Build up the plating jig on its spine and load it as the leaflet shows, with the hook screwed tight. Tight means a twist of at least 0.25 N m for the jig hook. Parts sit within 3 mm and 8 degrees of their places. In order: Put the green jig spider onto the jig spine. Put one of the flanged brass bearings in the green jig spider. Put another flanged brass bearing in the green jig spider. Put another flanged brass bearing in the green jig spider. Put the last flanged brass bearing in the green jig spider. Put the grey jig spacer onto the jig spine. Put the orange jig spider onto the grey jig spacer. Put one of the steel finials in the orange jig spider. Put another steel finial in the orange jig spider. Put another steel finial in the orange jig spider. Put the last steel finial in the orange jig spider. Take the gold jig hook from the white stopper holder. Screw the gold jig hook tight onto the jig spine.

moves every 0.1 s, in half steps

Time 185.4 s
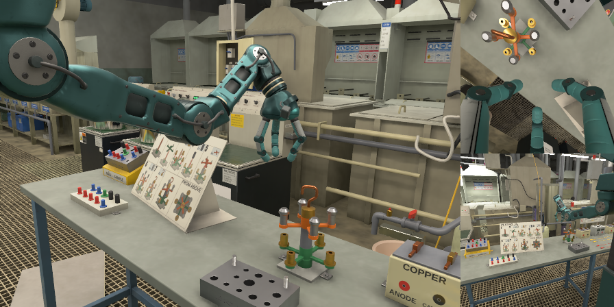C514 R531559482500600500412500548053t500465652i530517652m470517652e478533447

hold
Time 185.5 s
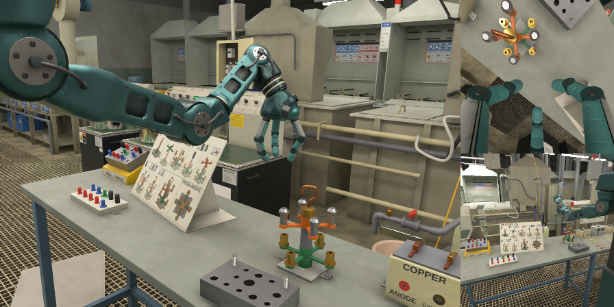C514 R531559482500600500412500548053t500465652i530517652m470517652e478533447

done
